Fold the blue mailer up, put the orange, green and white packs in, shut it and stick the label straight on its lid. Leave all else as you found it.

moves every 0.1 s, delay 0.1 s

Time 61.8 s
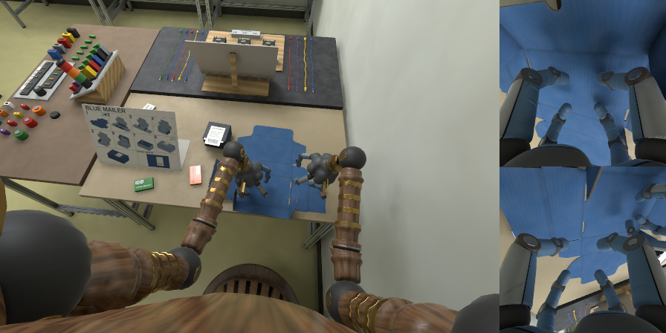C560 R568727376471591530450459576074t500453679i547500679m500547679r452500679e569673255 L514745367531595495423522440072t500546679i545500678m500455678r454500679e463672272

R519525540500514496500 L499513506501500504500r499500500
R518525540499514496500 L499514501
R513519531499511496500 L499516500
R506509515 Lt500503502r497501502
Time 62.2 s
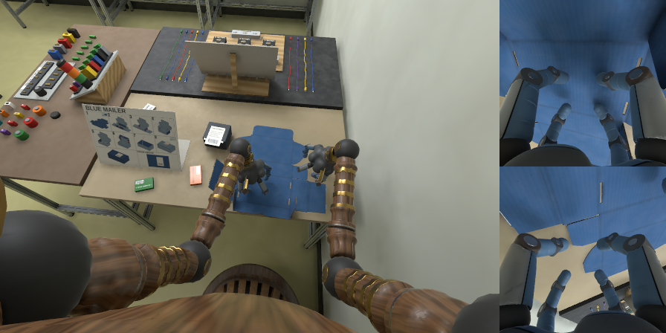C560 R576738394481593533465462586074t500453679i547500679m500547679r452500679e568670270 L513748371525597496422517440072t500544677i547500679m500453679r455499677e466672275

Lt500504503
Lt500505504r496502503
Lt500506504r495502504
Lr494502504
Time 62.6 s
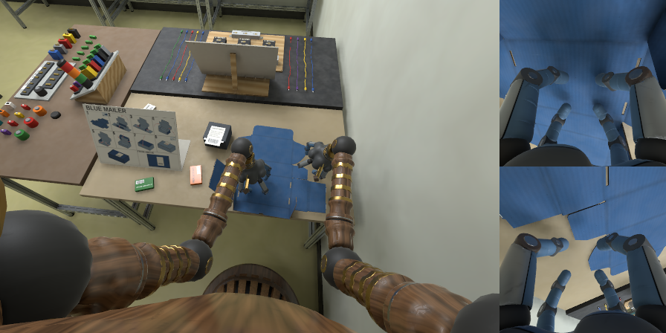C560 R577739396484593533466463586074t500453679i547500679m500547679r452500679e568670271 L513748371523597495422515439071t500544677i547500679m500453679r456499677e467671275

Lt500507504r493503504
R499500501 Lt500508504
Lr492503504
R499500501 Lt500508504r491503504
Lt500509504r490502504
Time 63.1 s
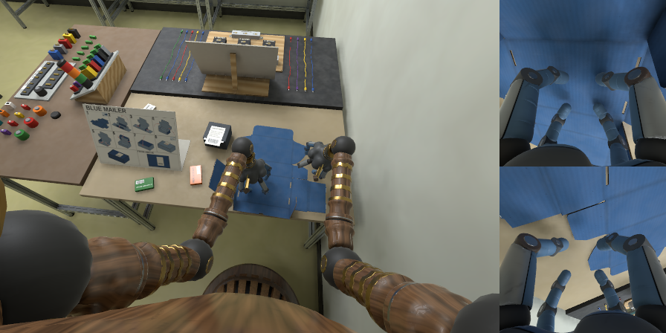C560 R577739397484593533466463586074t500453679i547500679m500547679r452500679e568670271 L513748371522597495422515439072t500545678i547500679m500453679r456500678e467671276

R499500500
R499502500 Lt500509504r489502504
R496511500 Lt500510504r488502504
R494520501
R494519501 Lt500511503r487502503
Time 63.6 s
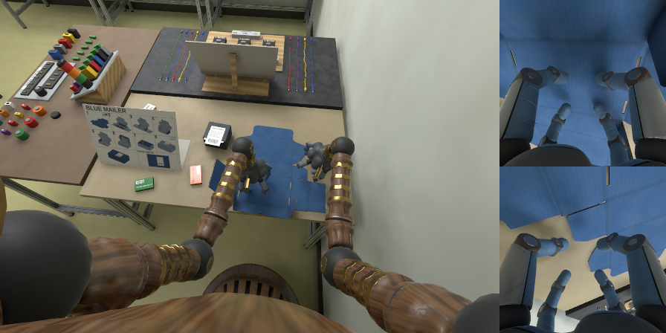C560 R576743397484593533466463586074t500453679i547500679m500547679r452500679e568670272 L513748371522597495422515439073t500545679i547500679m500453679r456500678e467671276

R494511501 Lr486502503
R494505500t500499500 Lt500511503
R493504500 Lt500511503r485501504
R492503501t500496501 Lt500512504r484501504
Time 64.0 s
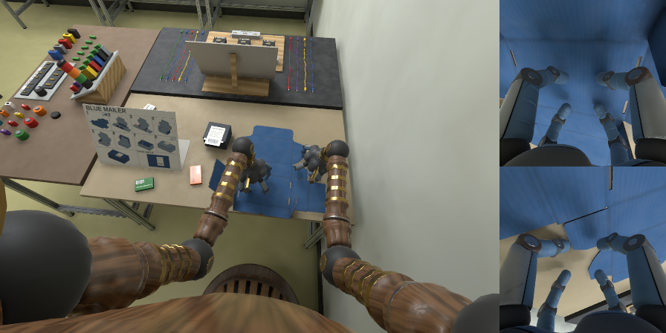C560 R574747397484593533466463587071t500457678i547500679m500547679r452500679e567669272 L514748372522597495422515440073t500546678i547500679m500453679r456501678e467671276

R492501501t500494502
R493498500501500501500t500494502 Lr483501504
R493493499t500494502 Lt500512504r483500504
R492487499 Lt500512504r482500504
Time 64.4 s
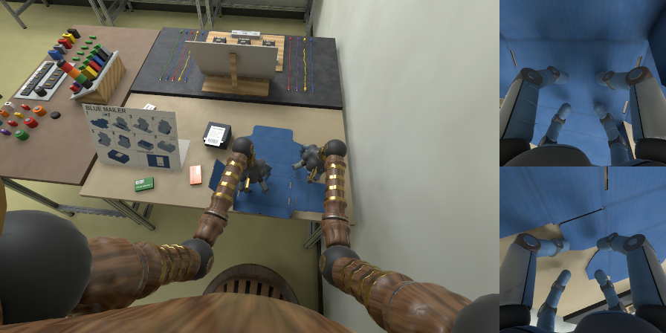C560 R572745398484593534465463586076t500452679i547500679m500547679r452500679e567670271 L513748371522597495422515440074t500546678i547500679m500453679r456501678e467671276

R491482499 Lt500512504
R487480500 Lr481499504
R483480501t500501500 Lr480499505
R478483502
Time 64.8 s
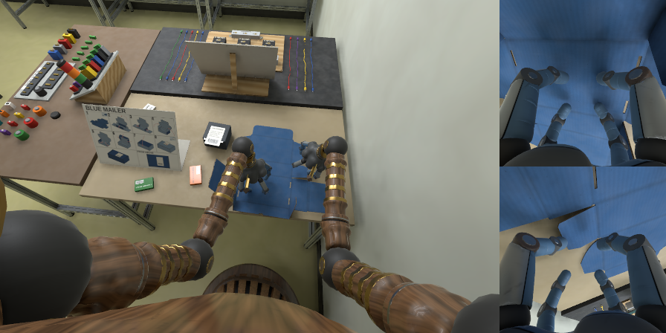C560 R569736398485593534465463586078t500450680i547500679m500547679r452500679e566670271 L513748371522597495422515440074t500546678i547500679m500453679r456501678e467671276

R474487503t500502499 Lr479498505
R470495504501501503500t500502500
R468503504502501505500 Lr478498505
R467508504502500506500e493501496
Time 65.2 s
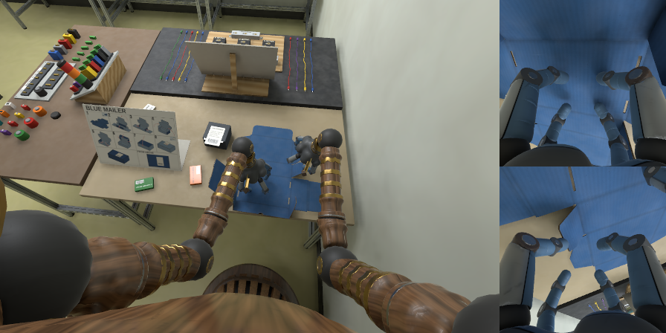C560 R560731400483593534465462586069t500459676i547500679m500547679r452500679e564669273 L513748372522597496421515440074t500546678i547500679m500453679r455502678e467671277

R468511505504500507500 Lt500512504r478497504
R473504505505501507500t500498501 Lt500512504r477497504
R476504502504500506500
R478509502503499506500 Lr476497505
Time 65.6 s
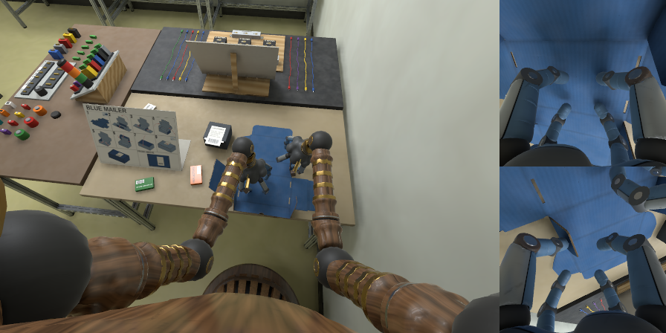C560 R549734401476590537469457584075t500452679i547500679m500547679r452500679e563670270 L514748371522597496422515440073t500546678i547500679m500453679r455501678e467671275

R480513502502499506500 Lr476497505
R483516502502500504500
R487517502501500502500t500501500
R493511501
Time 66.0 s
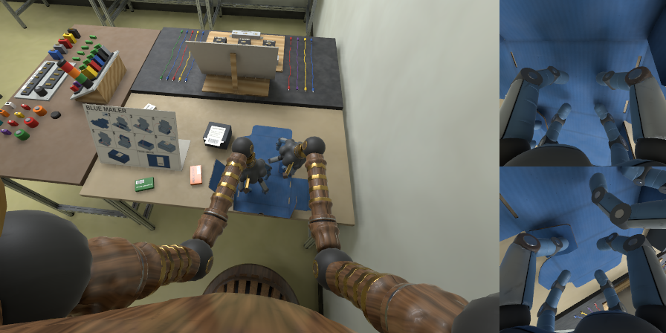C560 R541740402470587539471453583075t500452680i547500679m500547679r452500679e562670271 L514748372522597496422516440073t500546678i547500679m500453679r454501678e467671275

R498503500501500501500t500501499 Lr476496505
hold
hold
Lr476496505
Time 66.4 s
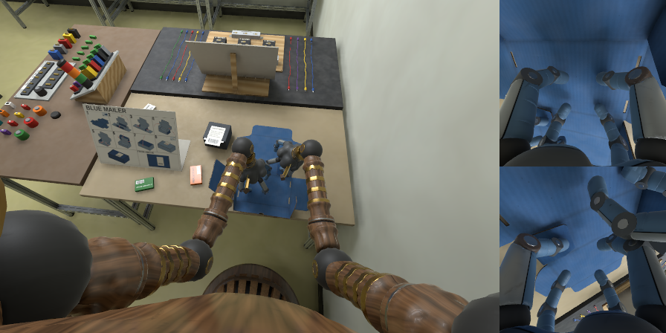C560 R540742402469586540471452583074t500454679i547501679m500547679r452500679e562670271 L514748372522597496422516440073t500546678i547500679m500453679r453500678e467671275

R499501500 Lt500511503
Ri501499500 Lr476496505
R499504500t500499500
R500507500 L499512497
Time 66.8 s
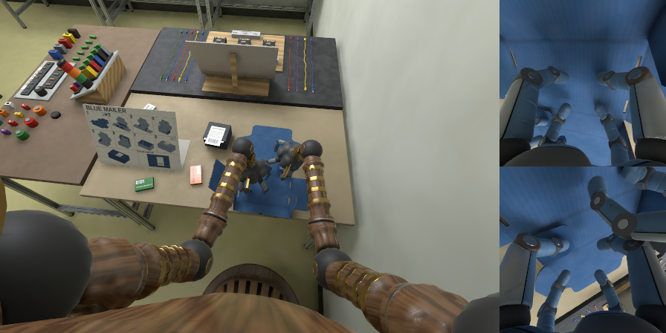C560 R540742402469586540471452583074t500453678i547501679m500547679r452500679e562670271 L514748372522597497422516440073t500546678i547500679m500453679r453500678e467672275

R500506500t500498501i501498500 L498494495
Rt500496502 L498472491499499496500m499499500
Rt500494503i499500500 L499457485500499498500t500499500r490500501
Rt500492503i499501500 L500456476502499501500t500492498r515503497
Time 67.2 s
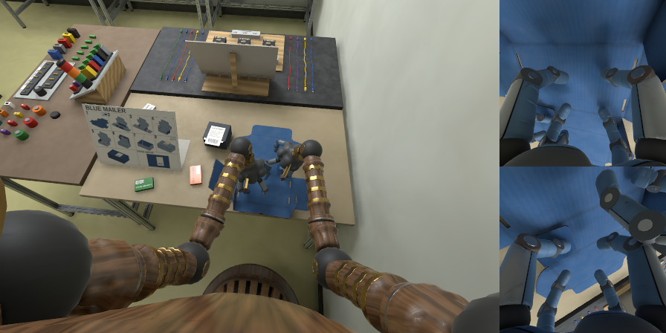C560 R540743401469587539471453583070t500458677i548499679m500547679r452500679e562670270 L513739368524597497423517439084t500556681i547500679m500453679r431496683e462673270

Rt500492504 L500472462505499505500r521503496
Rt500491504 L501488450506500509500t500494498r519503496
Rt500490504 L501497445507500511500
Rt500489503 L501501447507499511500
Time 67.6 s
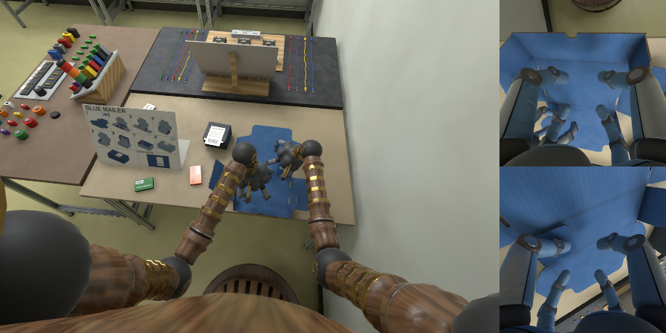C560 R540743401470587539471452583070t500457678i547500679m500547679r452500679e562670270 L513729351514599506422514439076t500548679i547500679m499452679r451500679e446675259

L501511458503499509500
Rt500488503 L501519471498500506500
Rt500488503 L500515485
R499505498t500487503 L500505495499500501500
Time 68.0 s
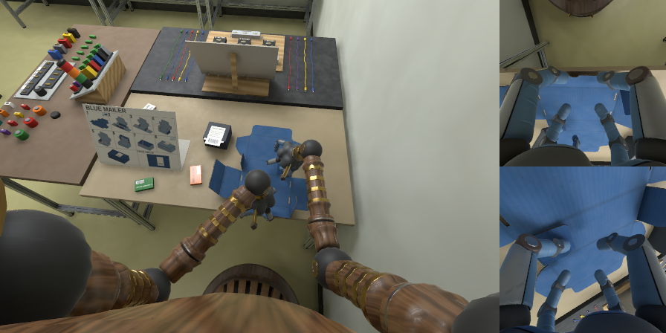C560 R540742402470587539471452583071t500456678i547500679m500547679r452500679e562670270 L514735336502600509421507439075t500547679i547500679m499452679r453500679e439674255

Rt500487503
Rt500486503 L500500499
hold
Rt500486504
Rt500486504 L500507501498500500500
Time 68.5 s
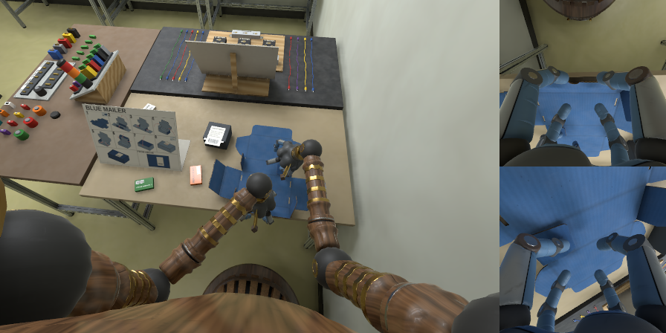C560 R540742402470587539471452583072t500455678i547500679m500547679r452500679e562670270 L514735335502600509421507439075t500547679i547500679m499452679r453500679e440674255

Rt500485504 L500520503495500501500
L500526507494500501500
Rt500485504 L501523512495501501500
Rt500484504 L502517517497501500500
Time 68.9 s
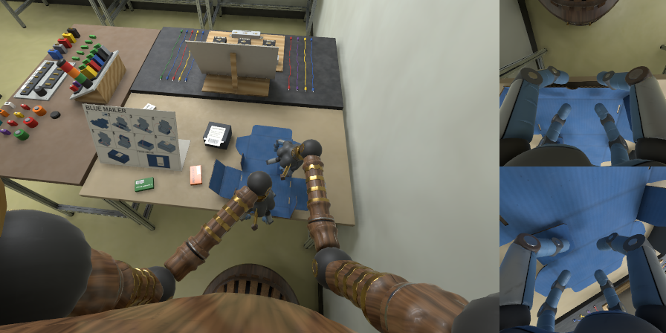C560 R540742402470587539471452583073t500455678i547500679m500547679r452500679e562670270 L513744338500600502421501439075t500547679i547500679m499452679r453500679e446675258

L504510522498500500500
L504506522
L503505520498500500500
R501497497499500500500t500484503 L501508516497500501500
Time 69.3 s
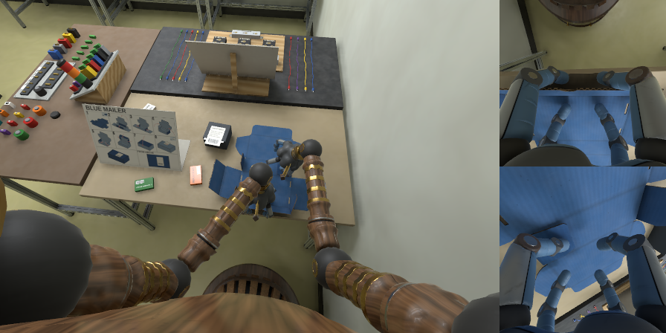C560 R540742402470587539471452583073t500454678i547500679m500547679r452500679e562670270 L515748347500600498421499439075t500547679i547500679m499452679r453500679e456674264

R504481498498500499500 L502511511497500501500
R506467501499499498500t500490502 L501511506497500500500r498497501
R506460503498499497500t500499500 L499510501r495495503
R507464503495501501500t500510498 L499509501494500501500m495493504r494494504
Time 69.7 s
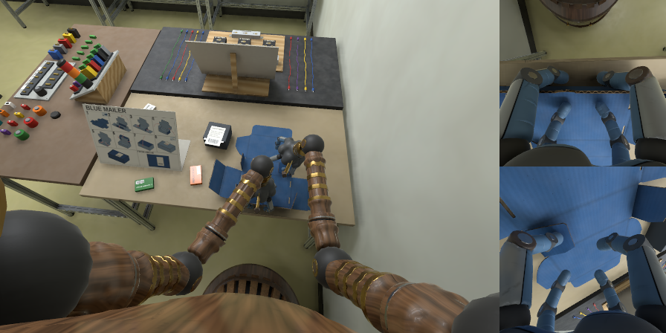C560 R542732402472588537469455584088t500439682i547500679m500547679r452500679e562669272 L516750351500600494421496439069t500547679i547500679m504458676r458507676e461673267

R508472504492503506500t500513497 L499508503487500502500m494492504r492494504e534493520
R509481505490504510500t500511498 L499507505481500503500t500499501m493490505r491493505e545487531
R509488504488505513500t500506499 L500506505479500504500m492488506r489489506
R508493503488505513500 L500506506478500504500m492486506r488487506
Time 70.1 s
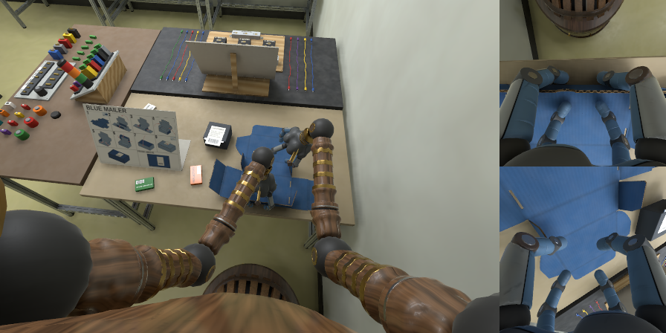C560 R545722403464589528477463590076t500451679i547500679m500547679r452500679e562666282 L516749353498597476421484441068t500548679i547500679m505460676r459508675e475669278

R508494502489504513500 L499506505479500503500m491484506r486485506
R507495502489505513500 L499506504484501503500t500499499m490482506r484483506
R508496503489505513500 L499507501491501502500m489480506r482482506
R508497503490505512500 Lt500496498m488480506r482485506
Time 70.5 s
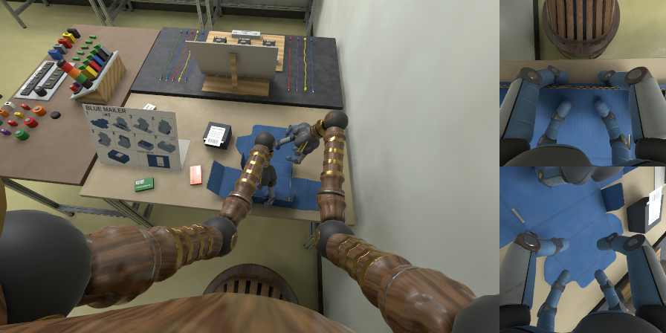C560 R548720404447583515492478597074t500453679i547500679m500547679r452500679e564661291 L516747354495589454422467446071t500550680i548501679m505459677r458506677e485662291

R508497502490505512500 Lm487479506r481484506
R506497502492503510500 Lt500496498i499499499m486478506r480484506
R503498502496501505500 Lm486477506r479483506
Lt500496499i499499500m485476506r479482506
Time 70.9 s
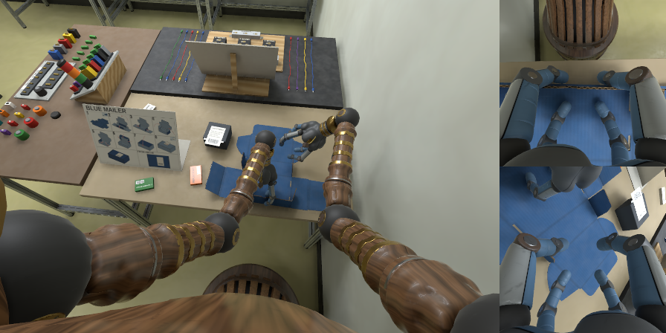C560 R550718405436576508499488599074t500453679i547500679m500547679r452500679e567657299 L516747354495588453422467447070t500548679i547500679m504458677r457505677e485662292

Lm484475505r478481505
Lm484474505r477480505
R499507502499503501500 Lt500497499m483474505r477479505
R497520506496506504500 Lm483473505r476478505
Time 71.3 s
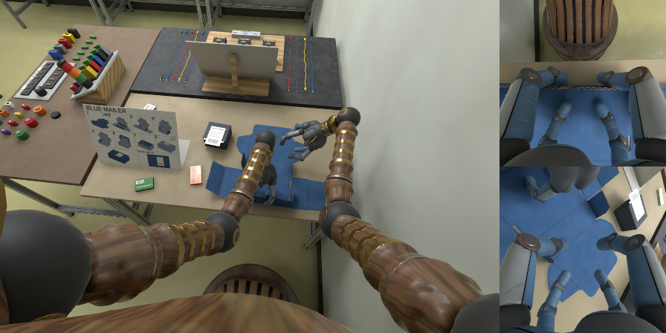C560 R550720405436576509501489599074t500453679i547500679m500547679r452500679e567657299 L516747355494588453422467447070t500547679i547500679m503457678r457504678e485662292

R496529509494508507500 Lm482472504r475478504
R496531510494509508500 Lm482472504r475477504
R496528506495508507500 Lm482471504r474476503
R495521500498505505500 Lm481470504
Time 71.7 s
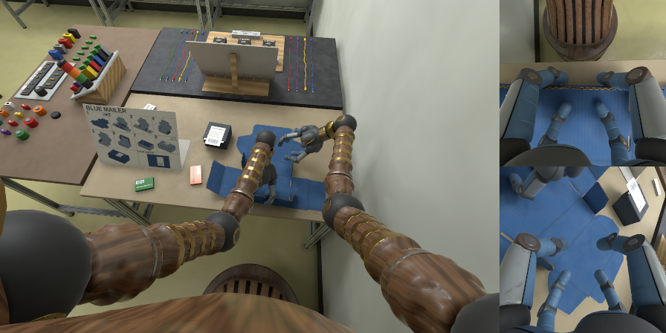C560 R548731409429570510512498599074t500453679i547500679m500547679r452500679e570651307 L516747355494588453422467447070t500546679i547500679m502457678r456504678e485662292

R495511493500502503500 Lt500498500r473475503
R497499486501500502500 Lt500499500m481469504r473474503
R498490482501500502500 Lr472474503
R498484483500500503500e490515479 Lm481468503r472473502
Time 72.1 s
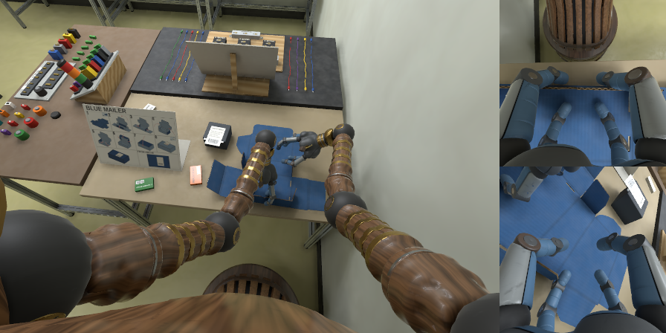C560 R547733405426566511515499599074t500453679i547500679m500547679r452502679e569656301 L516746354494588453422466447071t500546679i547500679m502456678r455503678e485662292

R499483482501499504500e492513481 Lm480468503r471473502
R498485480502498505500r501495500 Lm480467503r471473502
R498488476505496504500 Lt500500499r471473502
R498490472509492503500r501493500 Lm480467503r470473502
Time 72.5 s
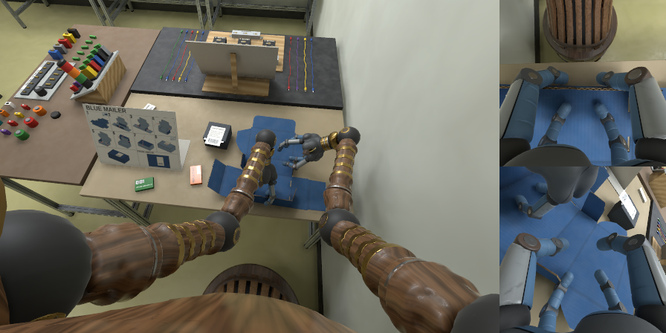C560 R547725397423562513513495599074t500453679i547500679m500547679r453507679e566661291 L516746354494588452422466447072t500546679i547500679m501455678r455501678e486662293

R497493469512490503500 Lm479466503
R497497469513490503500r499492500 Lt500500501
R497501468513490502500r498491501 Lr470474502
R497503468513489501500r497490501 Lm481466503
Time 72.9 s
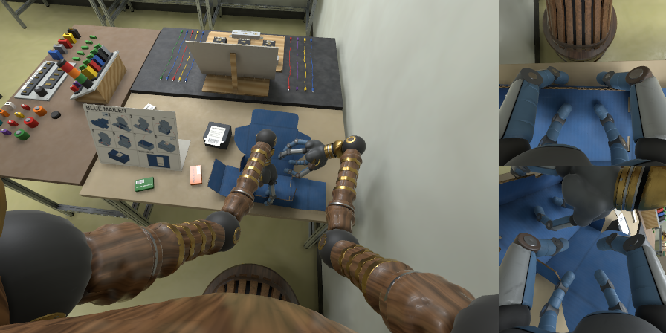C560 R546722384419558514497473596074t500453679i547500679m500547679r456507678e567668278 L516746355494588452422466447074t500547679i547500679m500454678r454499678e486662293

R497506468513489500500r496489501 Lr470475502
R497509469512490500500r495488501
R499511473511490501500r494487501 Lm481466503
R502510480510487503500 Lt500499499m482466503r469477502
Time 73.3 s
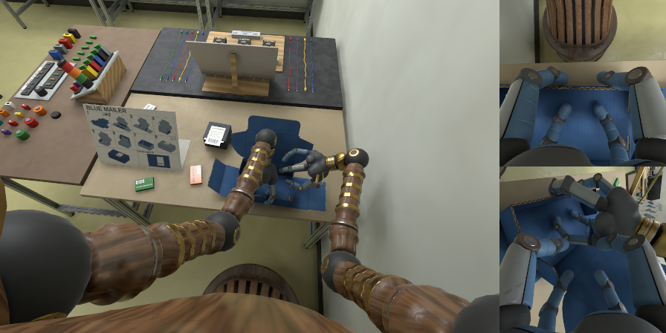C560 R546723373419557513483456588074t500453679i547500679m500547679r457501678e569671266 L516746355494588453422466447074t500547679i547500679m499454678r454498678e486662293

R503511486510489503500r492491502
R501514491513494500500r491494502 Lr470479503
R499514493511498499500r489494502 Lm483466503
R499510496r485494503 Lm483465503r470480503
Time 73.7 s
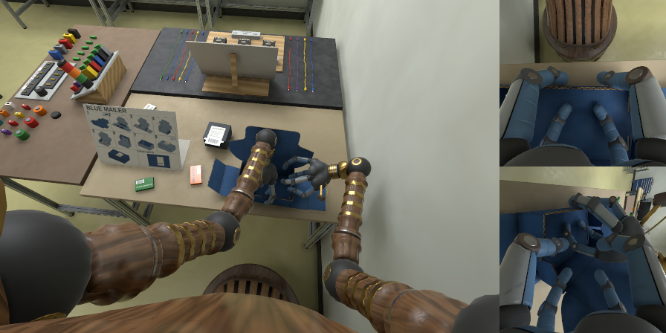C560 R547727367417554514473438574074t500453679i547500679m500547679r461498677e570673261 L516746355494588453422467447074t500547679i547500679m498453679r453497678e486662294

R499507499500500501500r484494504
Rt500498500r482494504 Lm484466503r470481503
R498507501498500501500r481494504 Lm485466503
Rr480494504 L498514499502500499500r470482504
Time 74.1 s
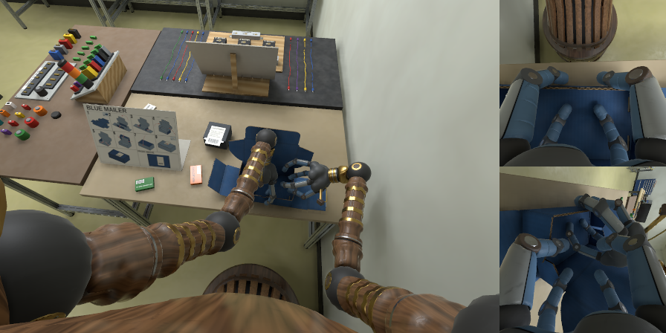C560 R547727367417554516473437573073t500455678i547500679m500547679r460499677e570673260 L516746356494588453422467447075t500547679i547500679m498453679r453497678e486662294

Rt500497501r478494504 L498511498510501498500m486465503
Rr477494504 L497506498515501497500r470483503
Rr475494504 L497502496516501497500m489470502r473485502
Rt500497501r474494504 L496495492516501497500m494480501r480493501
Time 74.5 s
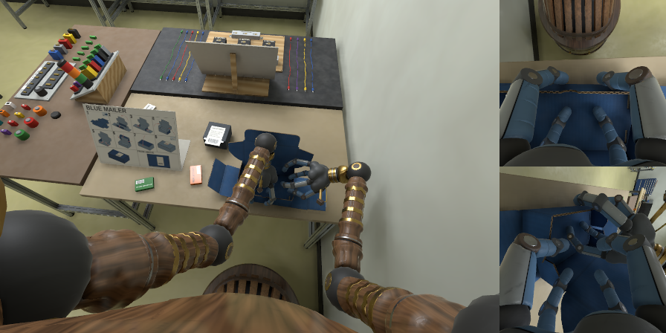C560 R547727366417554515473437573073t500454679i547500679m500547679r460500677e570673259 L516745355497597474420482442097t500547678i547500679m487430682r434483682e475669279

Rt500497501r473494504 L495482488515500496500m500494500r493501500
Rt500497501r471494504 L494470487515500493500m508522499r519514499
Rr469493504 L491466488514500490500m511529497r525517497
Rr468493504 L482469494511500488500m512526497r523514497
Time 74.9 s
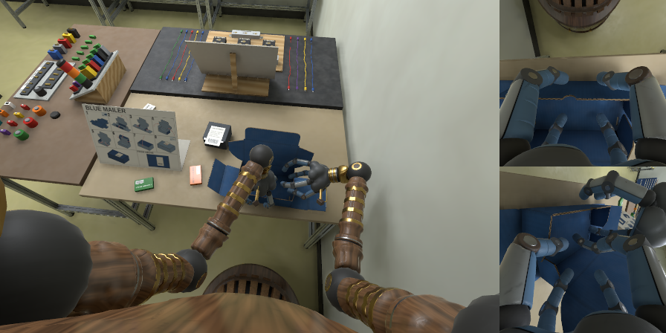C560 R547727366417554516473437573075t500452679i547500679m500547679r459501677e570673258 L514736351503600496420500440095t500547678i547500679m489432682r435489682e454674264

Rr468492504 L469475504507500489500m508514498r513507498
R499508500t500499500r468492504 L459483514503500491500r506503499
Rr468491504 L454492522499500494500m502503499
Rr467491504 L451497525496500496500
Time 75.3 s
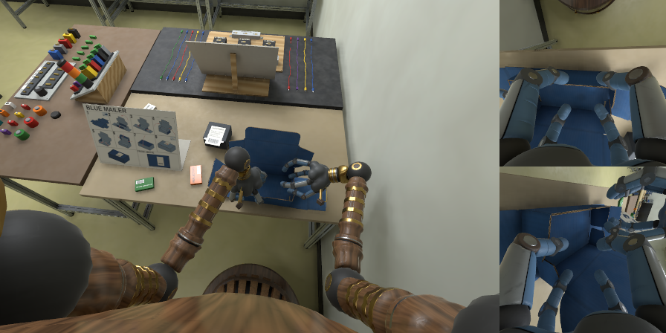C560 R547726366418554516473437573075t500452679i547500679m500547679r457501678e570673259 L501726354517598505421517441075t500547678i547500679m499452679r453500679e443675259

L451498525496500497500
Rr466491503 L451499524496500498500
Rt500500499r465490503 L452499524496500498500
L452500525497500497500
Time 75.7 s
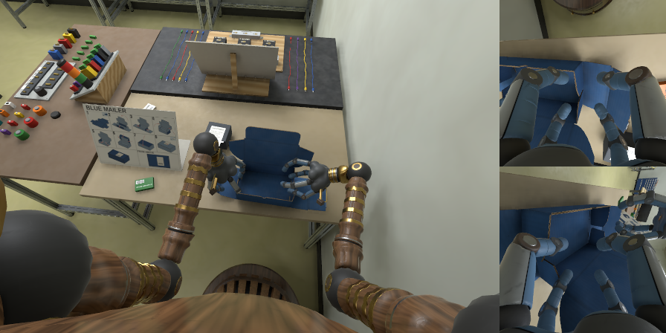C560 R547726366418554516473437573075t500452679i547500679m500547679r456501678e570673258 L476725366524597498422518440074t500547678i547500679m500453679r453500679e450674266

Rr464490503 L451501524498500496500e525496528
L450502523498500495500e525493533
Rt500500501r463490503 L451504523499500494500
Rr462489503 L456509521499500494500
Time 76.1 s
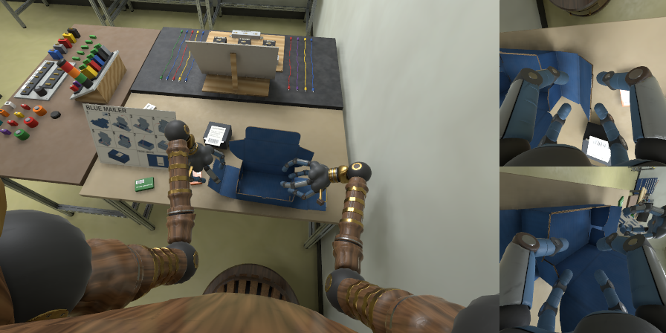C560 R547726366418554516473437573075t500452678i547500679m500547679r456501678e570673258 L457726375532595495423523440074t500547678i547500679m500453679r453500679e460671281

L467519516499500494500
Rr461489503 L482528510499499495500
L496534503499499496500
Rr460488503 L503528500500500497500
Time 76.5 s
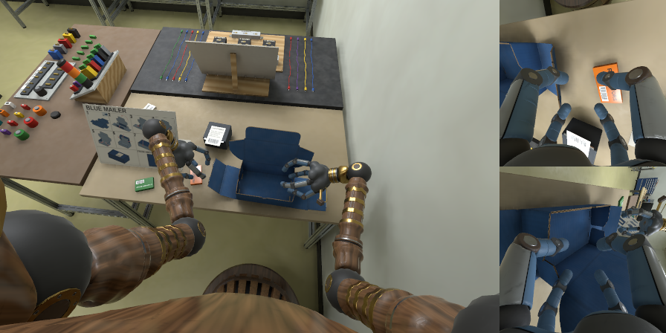C560 R547726366418555516472437573074t500453679i547500679m500547679r456501679e570673257 L446737380543590493427530439074t500547678i547500679m500453679r453500679e461668292

Rr460488502 L503514499
hold
Rr460488502
hold
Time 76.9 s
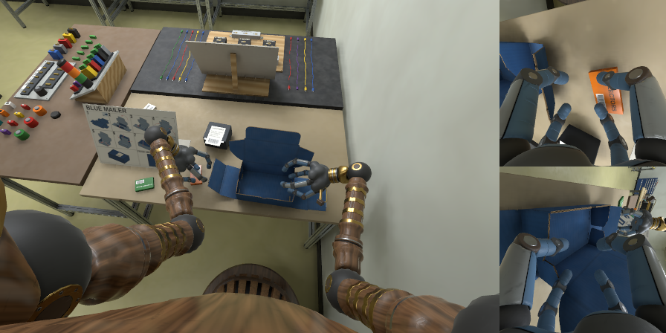C560 R547726366418554516472437573074t500453679i547500679m500547679r455501679e570673258 L447741381544589493427532439074t500547678i547500679m500453679r453500679e460668292

Rr459487502
hold
Rr459487501 L500500501
Rr458487501
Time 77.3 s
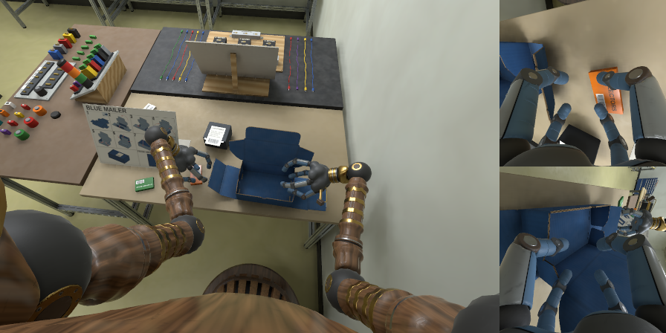C560 R547726366418554516472437573074t500453679i547500679m500547679r455500679e570673258 L447741381544590493427531439074t500547678i547500679m500453679r453500679e460668292

hold
L501500500
hold
Rr463488500
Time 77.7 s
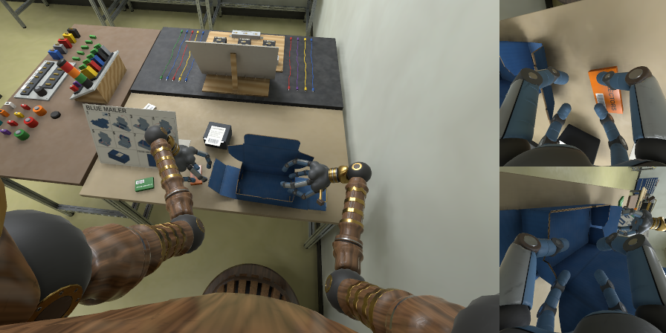C560 R547726366418555516472437572074t500454679i547500679m500547679r450500680e570673258 L447741381544590493427531439074t500547678i547500679m500453679r453500679e460668292

Rr464488501
Le495502497
Rt500498500r465488501 Le490503495
Rr466488501 Le489502495
hold
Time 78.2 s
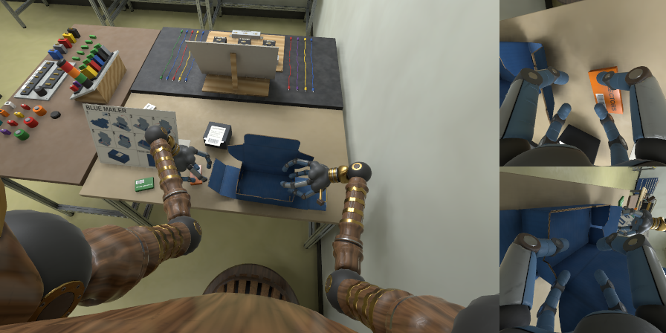C560 R547726366418555516472437572074t500453679i547500679m500547679r450500680e570673258 L447741381544590493427531439074t500547678i547500679m500453679r453500679e457669290

Rr467489501
Rt500498501r468489501
hold
Rr469489501
hold
Rr470489502
R499510499499499502500 L505498499500500499500
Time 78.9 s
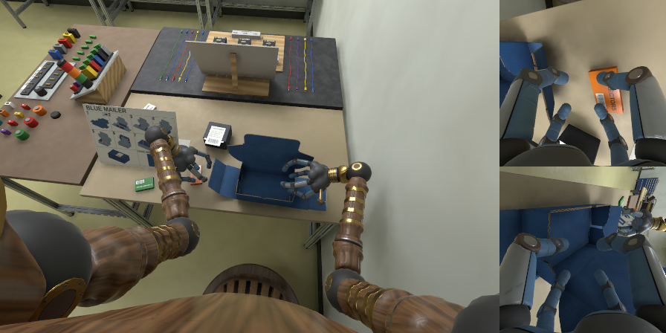C560 R547726366418555516472437573074t500453679i547500679m500547679r451500679e570673258 L447741381544590493427531439074t500547678i547500679m500453679r453500679e456669290

R499509498503499502500r471489502 L513496497499500497500
R499508497504499502500 L519494495499500495500
Rr473490502 L521493495499500494500
Rt500496501 L520493495499500492500
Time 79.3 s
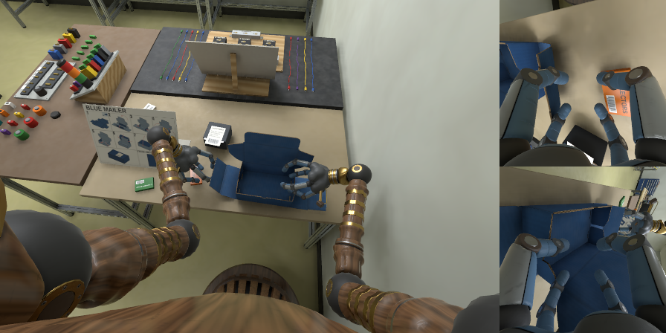C560 R547726365418554519471433568073t500455679i547500679m500547679r448499680e570673255 L455738379551586492430536439074t500547678i547500679m500453678r453500679e457670288

Rr477491501 L519493496498500489500
Rt500495501r478491501 L519493497498500487500
Rr479491501 L520492497498500487500
Rr480491501 L520493497498500487500
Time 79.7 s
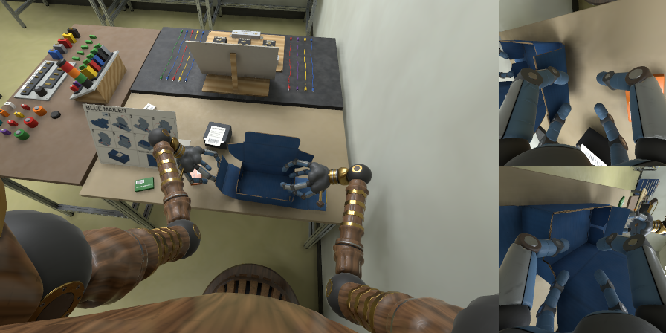C560 R547726365418554519471433568073t500454679i547500679m500547679r448499680e571673255 L464735377565575490437547438074t500547678i547500679m500453678r453500679e457669289

Rt500495501r481492501 L521495496498500487500
Rr482492501 L522498496498500488500
Rt500494501r482492501 L522500495498500490500
Rr483492501 L523500495498500490500i501501500
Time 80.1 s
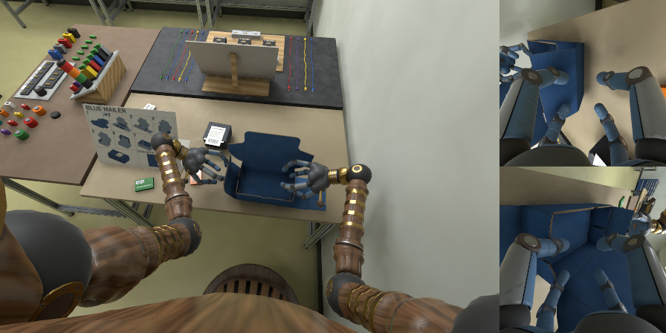C560 R547726365418554519471433568073t500454679i547500679m500547679r449499680e570673255 L474733376577563488446555436074t500547678i546500679m500453678r453500679e458669289

Rr484492502 L523500496499500490500
Rr485493502 L523500496499500492500
Rt500493501 L522499496500500497500
Rr486493502 L520498496501500504500i501500500
